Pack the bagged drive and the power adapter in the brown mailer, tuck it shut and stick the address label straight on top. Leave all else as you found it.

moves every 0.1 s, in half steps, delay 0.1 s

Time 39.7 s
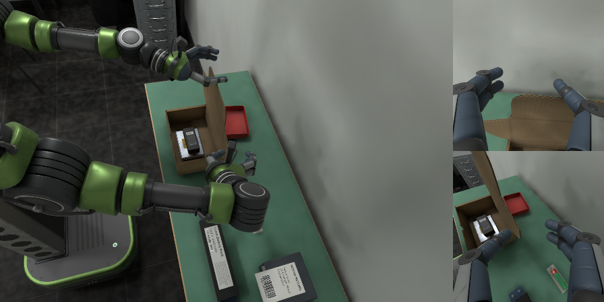C559 R523669342528558577596487475046t500468646i512531647m488533647e440616298 L508651405595517527528500404080t500549646i512452647m488453647e365627406

Rt500505500i500495500m500494500 L469508493
Rt500504499m500497499 L467512492
R498498502t500508498i500494499m500494499 L465518492t500499499
Rt500501500i500499500m500498500 L463526492
Rt500498500m500499500 L461536491
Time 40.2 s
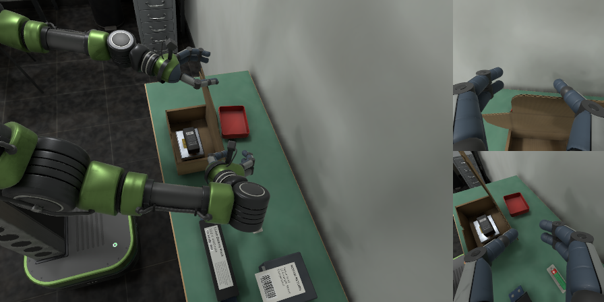C559 R523669342528558577596487475032t500476645i512524646m488526646e440616298 L501652403595517527528498404079t500549645i512452647m488453647e359627406

L461546491
L467548492
L471550493t500500501
L477556495t500499501
L484560498
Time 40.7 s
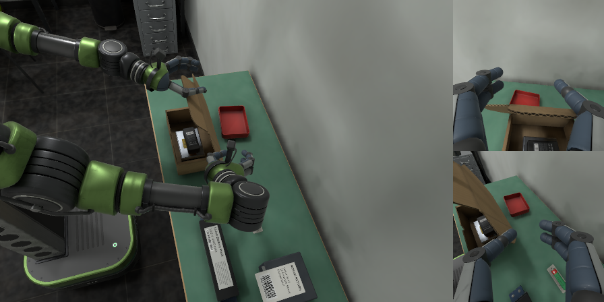C559 R523669342528558577596486475036t500473645i512525647m488526647e440616298 L494661401595518526527497404081t500551645i512452647m488453647e354627406

L494558501
L498552502t500498501
L498542502
L495534503
L491526502
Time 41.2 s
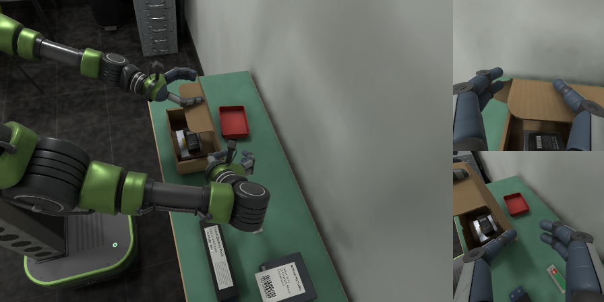C559 R523669342528558577596487475036t500473645i512525647m488526647e440616298 L493669400595516526527497404079t500549646i512452647m488453647e356627406

L489508502t500499500
L476486497
L463472492
L449466488
L448462486t500499500
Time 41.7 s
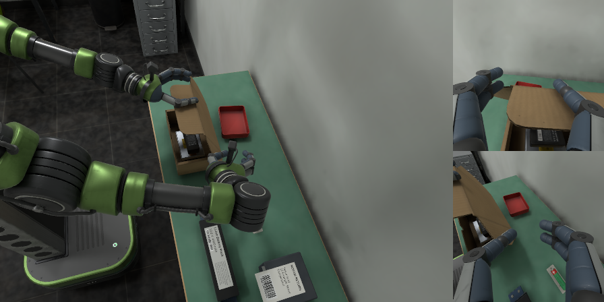C559 R523670342528558577596487476036t500473645i512525647m488526647e440616298 L488667399595518527527499404079t500548646i512452647m488453647e349626407

L453470489
L465480492
R498498500 L480490496
hold
L498498500t500501500
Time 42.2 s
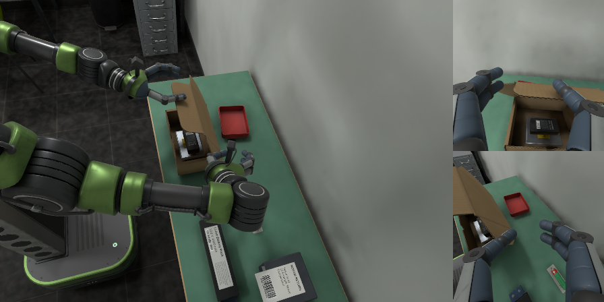C559 R523669342528558577596487475036t500473645i512525647m488526647e440616298 L481663397595517527528500404078t500548646i512452647m488453647e342624408

hold
hold
L499500506502506500500t500496500i500504500m500504500
L501502515504510501500t500488500i500512500m500512500
L504506530505520505500m500512500
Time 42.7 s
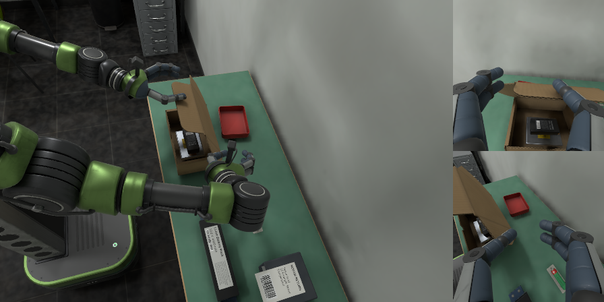C559 R523669342528558577596487475036t500473645i512525647m488526647e440616298 L481663398595517525525501403071t500544646i512456647m488457647e342624407

L507510543508528508500t500488500i500512500m500512500
L513512558511538513500t500488500i500512500m500512500
L517514570512546517500t500498500i500502500m500502500
L523510581514552522500t500493498i500505499m500505499
L526508584515554524500t500488497i500509498m500509498
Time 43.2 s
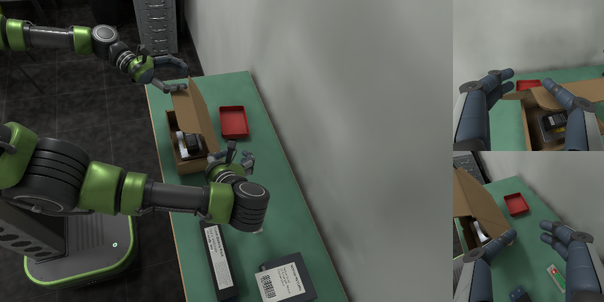C559 R523669342528558577596487475036t500473645i512525647m488526647e440616298 L485666409597525499496509400045t500532645i512469647m488469647e352626401

L531506587517556526500t500485496i500512497m500512497
L536504584517556526500t500489497i500510498m500510498
L541502579517558526500t500505502i500498501m500497501
L543500571517556526500i500495502m500494502
L541502556515552526500t500508503
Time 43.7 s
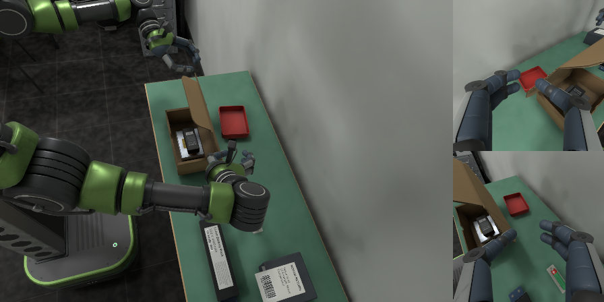C559 R523669342528558577596487475036t500473645i512525647m488526647e440616298 L492668427582545465454516413030t500524644i512477646m488476646e382625416

L533504542511546523500
L523504524508536518500
L514502511506524512500
L505502503505512507500
hold
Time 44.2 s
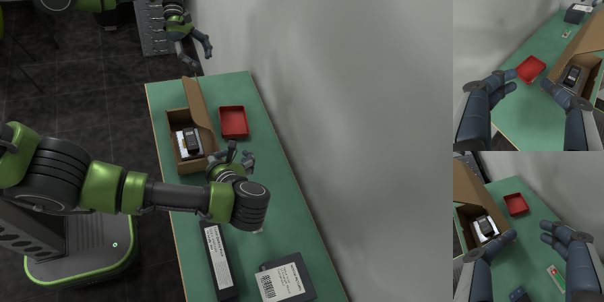C559 R523669342528558577596487475036t500473645i512525647m488526647e440616298 L497669433565557449432514428035t500527645i512475646m488474646e401617428

hold
hold
hold
hold
hold
L500498498
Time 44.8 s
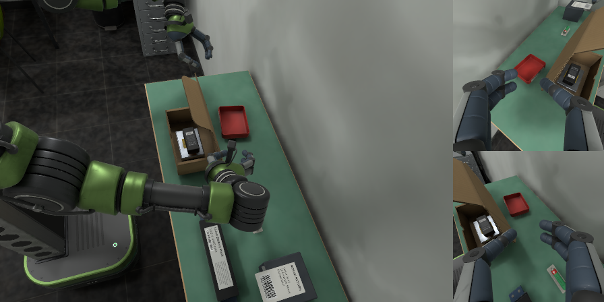C559 R523669342528558577596487475036t500473645i512525647m488526647e440616298 L497670433564558450432514428035t500527645i512475646m488474646e401617428

hold
hold
hold
L495492495503500495500t500496500i500503500m500503500
L492486490507498487500t500497499i500501500m500501500
L482476480514500474500t500493498i500505499m500504499
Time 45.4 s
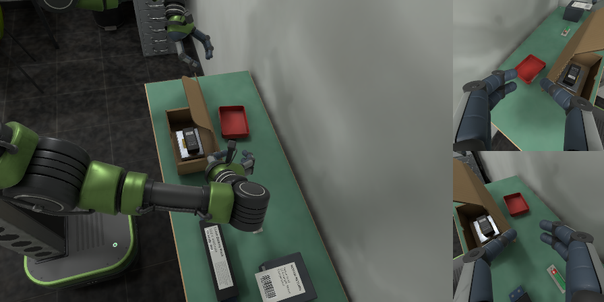C559 R523669342528558577596487475036t500473645i512525647m488526647e440616298 L498669432565557450432515428032t500525645i512476646m488475646e400618427

L470468469520502466500t500499500i500501500m500500501
L455464455528508457500t500496499i500503499m500503499
L443464442533516452500t500502501i500500501m500501501
L436468430537528453500t500498500i500502500m500502500
L435470424536536457500t500502501i500500501
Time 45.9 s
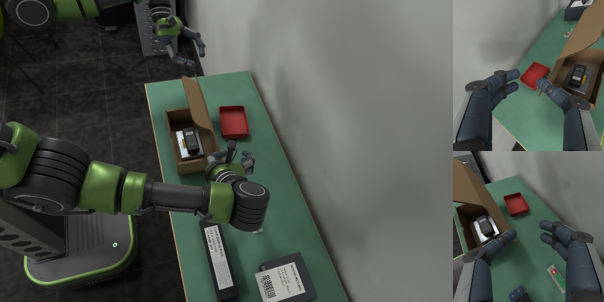C559 R523669342528558577596487476036t500473645i512525647m488526647e440616298 L490662424577546456437547438027t500522645i512478646m488477646e381626415

L444476422537544465500
L456482422533546473500
L478490427527542481500
L497500434521534488500
L517508444514524493500
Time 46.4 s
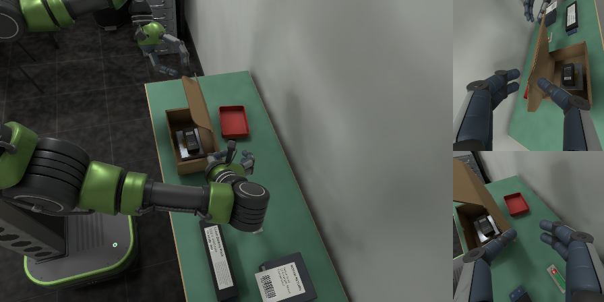C559 R523669342528558577596487475036t500473645i512525647m488526647e440616298 L481658407571541443437572473027t500523645i512478647m488478646e373627409

L529516455
L531518464502506498500
L527518471
L519512480
L511508486
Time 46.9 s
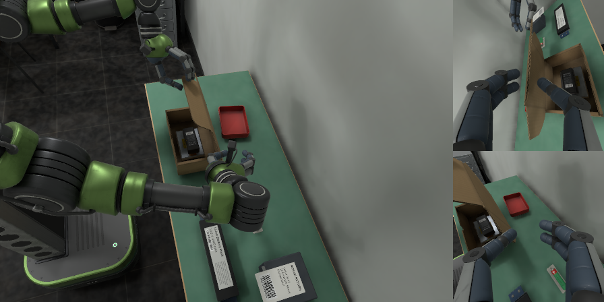C559 R523669342528558577596487475036t500473645i512525647m488526647e440616298 L487662398567543439436575482027t500523645i512478647m488478646e378626409

hold
hold
hold
Lt500496500i500505500m500504500
Lt500495500
Li500505500m500504500
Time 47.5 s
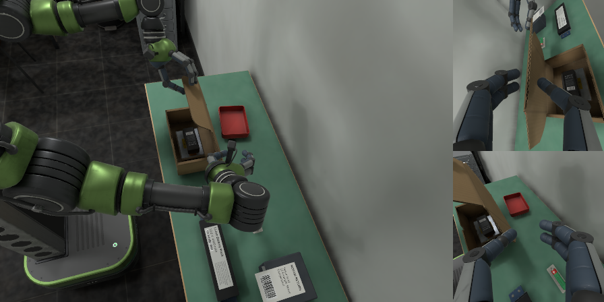C559 R523669342528558577596487475036t500473645i512525647m488526647e440616298 L488662396567543439436575482024t500521645i512480647m488480646e378626409

Lt500495500i500505500m500504500
Lt500495500i500505500m500504500
Lt500495500i500505500m500504500
Lt500495500i500506500m500504500
Lt500495500i500506500m500504500
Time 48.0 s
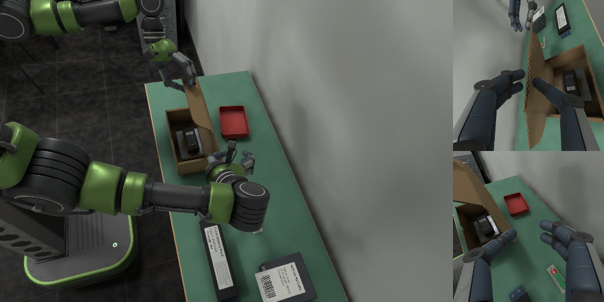C559 R523669342528558577596487475036t500473645i512525647m488526647e440616298 L488662396567543439436575482010t500513645i512488647m488486646e378626409

Lt500495500i500506500m500504500
Lt500495500i500506499m500505500
Lt500499500i500501499m500505500
Lt500501500m500505500
L498500500t500498499i500503499m500501500
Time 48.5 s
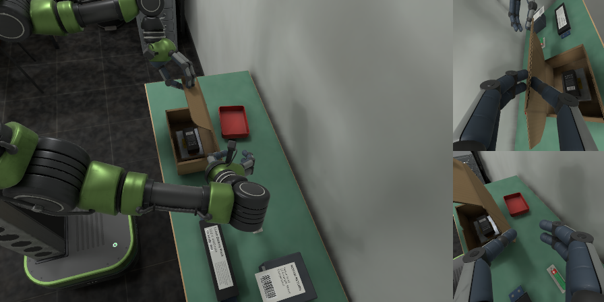C559 R523669342528558577596487475036t500473645i512525647m488526647e440616298 L488662396567543439436575482001t500510646i512492647m488492647e378626409

Lt500492497i500506498m500503498
L498502500500500498500t500487495i500510497m500506497
L498502500502500490500t500486493i500511495m500509495
L498504500504500482500i500512495
L498510502508500473500t500488494m500509496
L498512502510500465500
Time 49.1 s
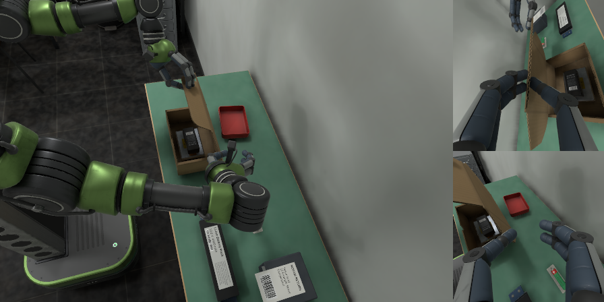C559 R523669342528558577596487475036t500473645i512525647m488526647e440616298 L488663396569540440440578483000t500507645i512492647m488492646e377627409

L498516502511500459500
L500518502512500456500
L502520502513498454500
L503520503515498454500
L505522503515498454500
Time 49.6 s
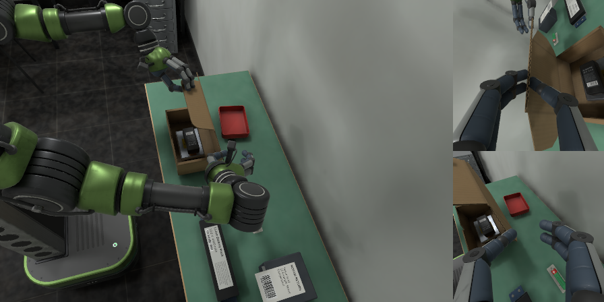C559 R523669342528558577596487475036t500473645i512525647m488526647e440616298 L488666396579521442468594491000t500507645i512492647m488492646e367627406

L509522504515500454500
L511524505513500454500
L514526503513500454500
L516528504513498454500
L519528506512498456500
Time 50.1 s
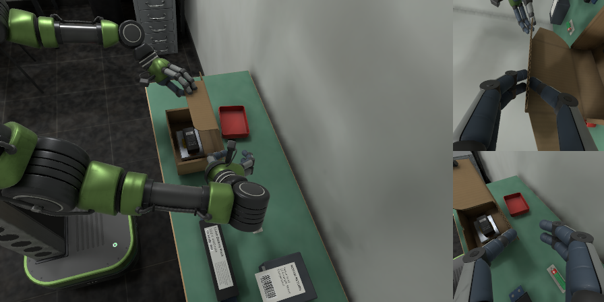C559 R523669342528558577596487475036t500473645i512525647m488526647e440616298 L491670397582498443503600500000t500507645i512492647m488492646e366627406

L521530507512498458500
L525530508511500459500
L527530508510500463500
L529528509509498467500
L525524508508498473500t500490495m500512495
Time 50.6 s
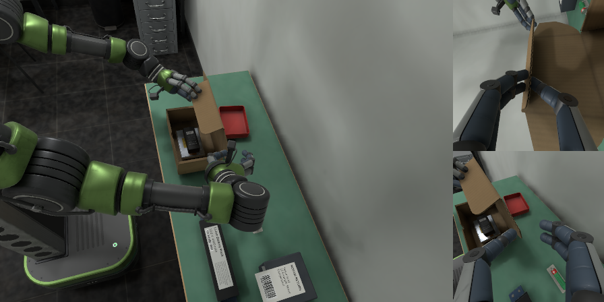C559 R523669342528558577596487475036t500473645i512525647m488526647e440616298 L496675399578477442533594508000t500507645i512493647m488490646e377627409

L519518506507498479500
L507510504504500491500
L496502499502500502500
L482492496496500518500
L473482492492500527500
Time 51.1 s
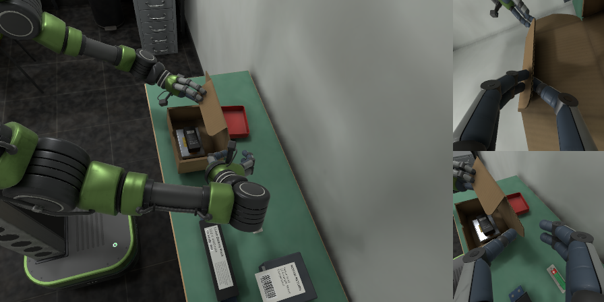C559 R523669342528558577596487475036t500473645i512525647m488526647e440616298 L499677399576472442542590512000t500507645i512494647m488489647e381626410

L467474491490500535500
L465470490489500541500
L467470492488500544500
L471470493487500546500
L475474494488500542500
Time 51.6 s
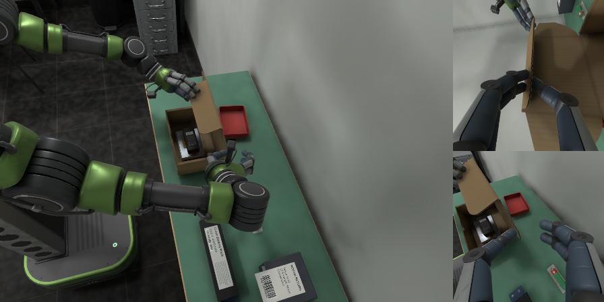C559 R523669342528558577596487475036t500473645i512525647m488526647e440616298 L492673397582489443516599504000t500508645i512493647m488492646e366627406

L479476495490500537500
L482484496493500529500
L488488499496500520500
hold
L496496501
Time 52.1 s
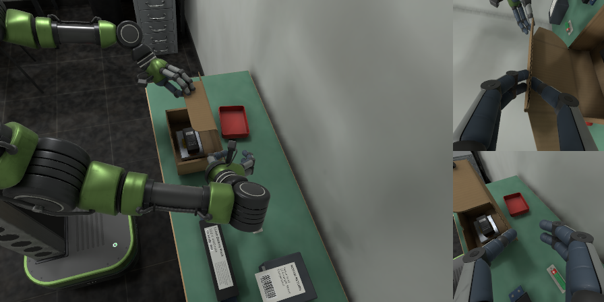C559 R523669342528558577596487475036t500473645i512525647m488526647e440616298 L489669397583505444492600498000t500508645i512493647m488492646e363627405

hold
L498498502500500500500
hold
hold
R498494500501504496500 Lt500491496i500508496m500507497
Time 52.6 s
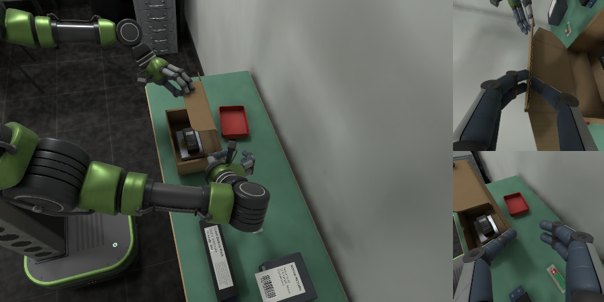C559 R523669342528558577596487475036t500473645i512525647m488526647e440616298 L488669397582506444492600498000t500508645i512493647m488493646e363627405

R496488499502510492500 Lt500497499i500503499m500502499
R489482495503516486500 Lt500501500i500499500m500499500
R479480493506520483500 Lt500502500i500498500m500498500
R467486491506516481500 Lt500503500i500497500m500497500
R459496489505508485500 L494498501t500504500i500496500m500496500
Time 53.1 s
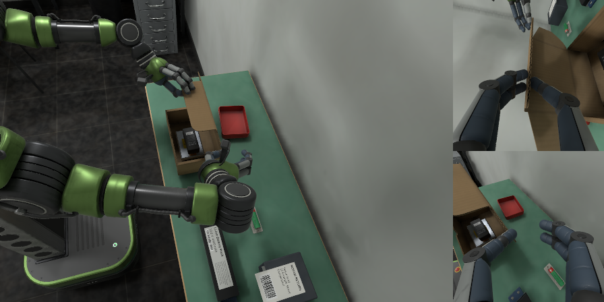C559 R521666341541553575591479465036t500473645i512525647m488526647e429621298 L488669397582506444492600498003t500510645i512490647m488490646e363627405

R461510489502494492500 L487498505t500512500i500488499m500488500
R469520493500486500500 L479498512t500515500i500485499m500485500
R480522498499482506500 L468498522m500488500
R491518502498484508500 L460496530498500502500t500507500
R496510501 L455496537494498507500
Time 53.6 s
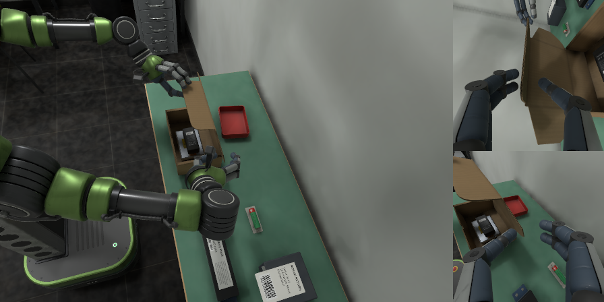C559 R515670340535552578593478472036t500473645i512525647m488526647e427622297 L484669400582506444491600498034t500526645i512475646m488475646e360627404

R498504502498494502500 L456496541488494516500
L467496546480490526500
L481498547471486537500
L501500551465482545500
L515502553462480551500
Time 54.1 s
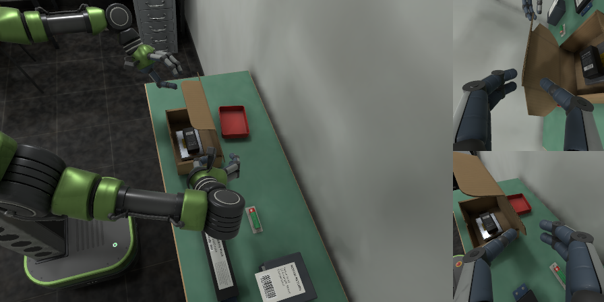C559 R515670340533553578594478475036t500473645i512525647m488526647e428621297 L478668408584513448475596484036t500527645i512474646m488474646e359627402

L523502554461480553500
L526500555461480555500
L526498555461480555500
L527498553461480555500
L528498549461480555500
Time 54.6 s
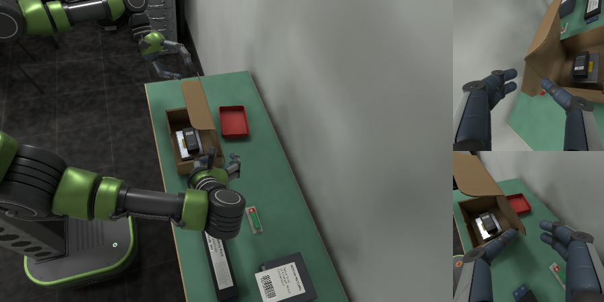C559 R515670340533553578594479475036t500473645i512525647m488526647e428621297 L483669422582534455444566449036t500527645i512474646m488474646e374627411

L529500545461482555500
L526500539466486552500
L524502530469490544500
R498498500 L516502518478494534500
L510500509484496525500
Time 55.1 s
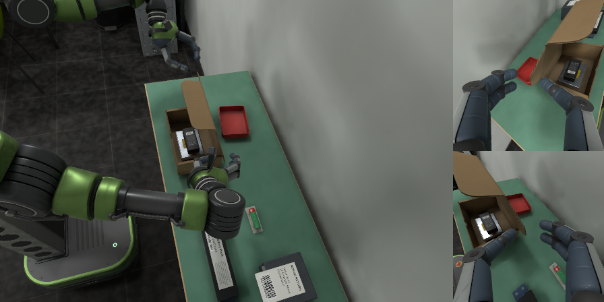C559 R515670340533553578594479475036t500473645i512525647m488526647e428621297 L489670430571551452433528431036t500527645i512474646m488474646e390623422

L503500503
hold
L498498500
hold
hold
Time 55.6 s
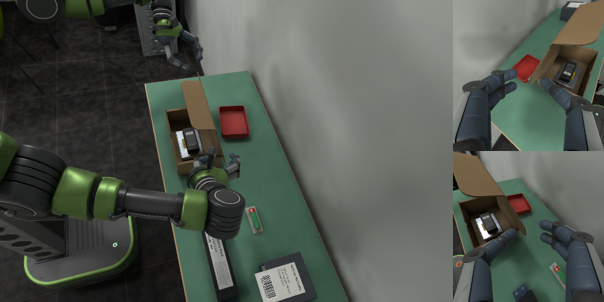C559 R515670340533553578594479475036t500473645i512525647m488526647e428621297 L490670430569553450433521429036t500527645i512474646m488474646e392622423

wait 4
R499502504500500502500 L501502496500500502500
R500506508 L504506491
R502512517499500504500 L510512484499498504500
R501518525 L513518478
R499524533499500504500 L515524471
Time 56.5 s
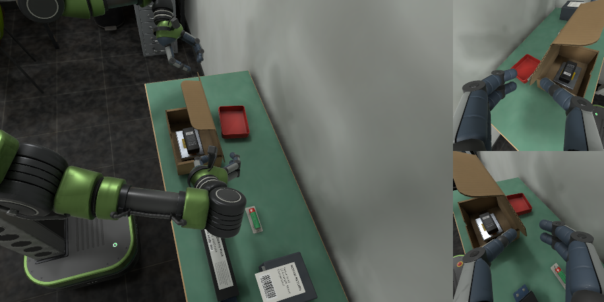C559 R515672342532554578595480475036t500473645i512525647m488526647e430621298 L491672429568554451433520429036t500527645i512474646m488474646e393621423

R498528536 L516526467498500502500
R496526534 L513526468
R495522530 L513522472
R495518523 L507516479
R496512516 L505510485
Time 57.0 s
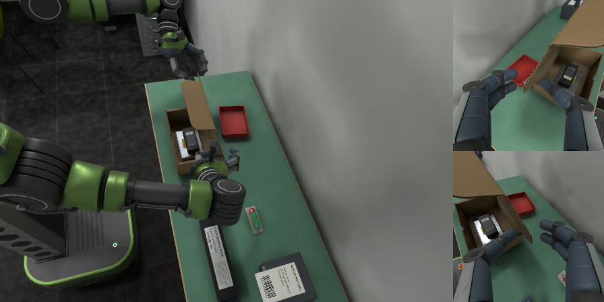C559 R515678349531555578595481475036t500473645i512525647m488526647e431620300 L495678422568554450433518429036t500527645i512474646m488474646e396621422

L500506492
L499502496
hold
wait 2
Rt500504500i500495500m500495500 Lt500495500i500504500m500504500
R496498499
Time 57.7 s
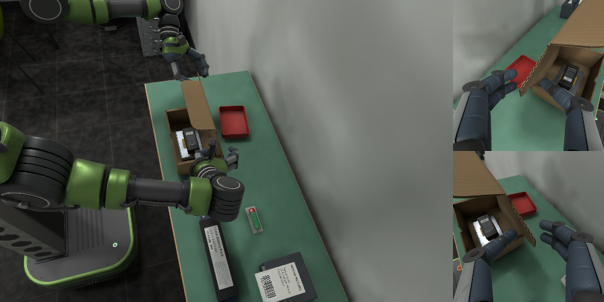C559 R515679351531555578595481475036t500473645i512525647m488526647e431620300 L495679421568554450433518429036t500527645i512474646m488474646e396621422

Rt500504500i500495500m500495500 L496500499t500495500i500504500m500504500
R492500500t500504500i500495500m500495500 L494500499t500495500i500504500m500504500
R492500500t500504500i500495500m500495500 L492500498500500502500t500495500i500504500m500504500
R490500500500500502500t500504500i500495500m500495500 L490498498t500495500i500504500m500504500
R492500498t500504500i500495500m500495500 L491498496t500495500i500504500m500504500
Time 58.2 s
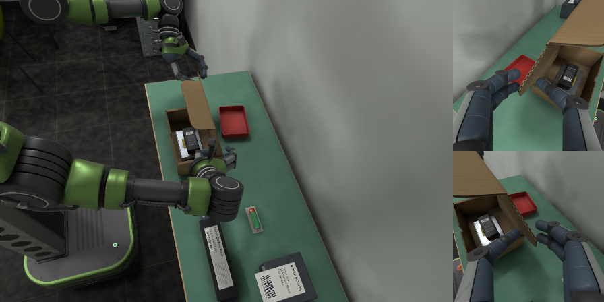C559 R514679351531555578595481475021t500480645i512517647m488518647e430621300 L495679421567554450432518428021t500519645i512480646m488480646e395621422

R492500498t500504500i500495500m500495500 L491500496500500502500t500495500i500504500m500504500
R492500498500500502500t500504500i500495500m500495500 L493500496t500495500i500504500m500504500
R492498500t500504501i500494500m500495500 L493500496500500502500t500495500i500504500m500504500
R492498500499500504500t500504501i500494500m500495500 L493500496500500502500t500495500i500504500m500505500
R492498500t500505500i500494500m500494500 L495498497499500504500t500495500i500504500m500502500
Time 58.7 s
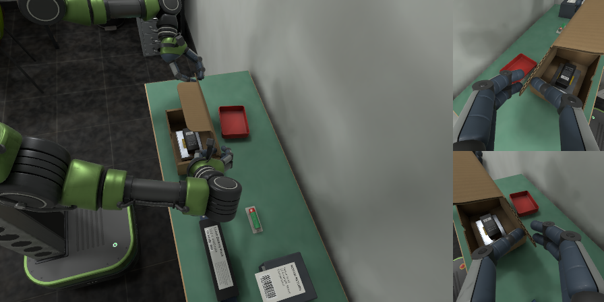C559 R513679351530555577595483475008t500485646i512510647m488512647e430621300 L493679420567555450432517428009t500511646i512486646m488485647e394621421

R492498500499500504500t500506500i500495500m500499500 L495498495t500501500i500504500m500499500
Rt500506497i500496498m500494497 L495498495499500504500i500505500
R493498503499500504500t500511494i500493495m500489494 L493498494i500505500
R493498503t500515492i500490494m500483492 L493500494499500504500i500505500
R491498502501504504500 L493500494500496502500t500497499i500501500m500504499
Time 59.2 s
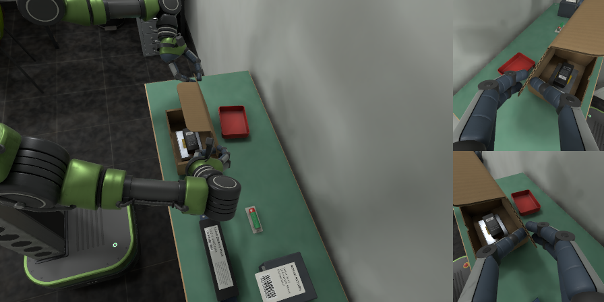C559 R512680351529557577596485475000t500490645i512503645m488511647e429621301 L492679419565557450432515428007t500512646i512492647m488483647e394621421

R489498504502510502500 L492500492498490502500t500490496i500505497m500509497
R485498505502520502500 L488500489498482502500t500485493i500510495m500513495
R480500506502528502500 L487498485496474501500t500486493i500511495m500513495
R477500509503536503500 L486498482496464501500i500511495m500514495
R477500511505542503500 L486500478494458501500
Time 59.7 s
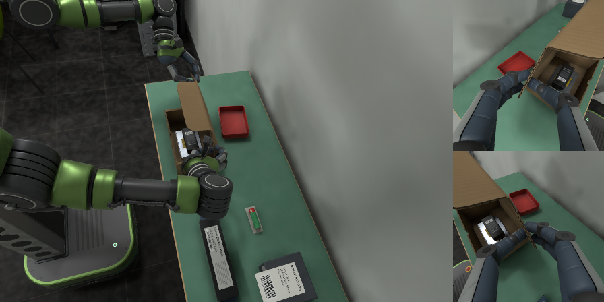C559 R510680351537557573592487464000t500491644i512503645m488510647e420624300 L491680418570557457440513421000t500506643i512494646m488486646e386624416

R477500513507546504500 L487500477494454501500
R478500516507548504500 L490500473494454501500i500512494
R480500518505548503500t500511495i500489495 L492500473494452501500
R481500518505546503500 L494500474494454501500
R481500520505546505500 L494500474494454501500i500515493m500510496
